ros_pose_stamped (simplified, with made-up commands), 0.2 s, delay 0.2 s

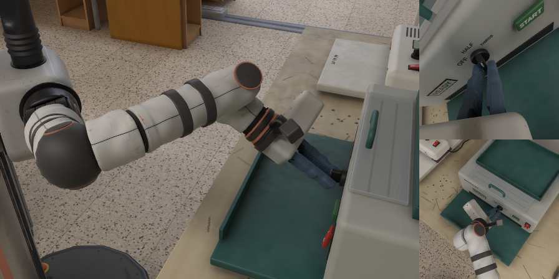R 458 -478 99, 59 -61 -53, -80 -49 -33, 11. Camera 64 -904 569, 32 75 -58, 92 -39 0
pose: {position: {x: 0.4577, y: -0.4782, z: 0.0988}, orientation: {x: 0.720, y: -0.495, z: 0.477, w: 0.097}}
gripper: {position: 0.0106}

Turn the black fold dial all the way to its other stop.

pose: {position: {x: 0.4575, y: -0.4734, z: 0.1022}, orientation: {x: 0.625, y: -0.591, z: 0.509, w: 0.039}}
gripper: {position: 0.0000}
